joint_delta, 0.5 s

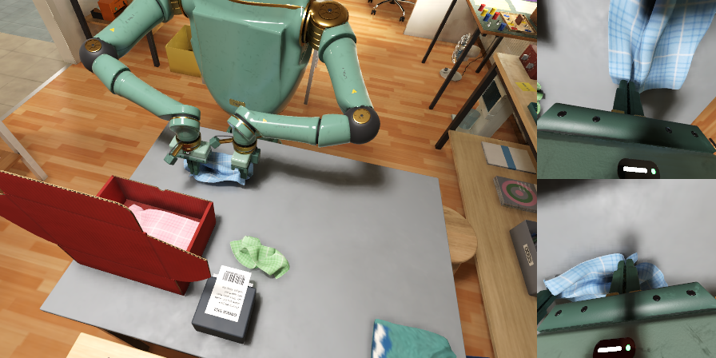R joints 85 16 -104 99 100 -89 105, 420 -30 43, 1 -1 -100, 13 -99 1, 2. L joints 79 37 -98 119 95 -97 31, 379 124 54, 1 -1 -100, -99 -12 -1, 2. Torso joints 307. Base. Camera 920 361 784, -59 -17 -79, -35 93 6

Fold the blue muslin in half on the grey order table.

R581507511584585460571498 L572536506579584462545498
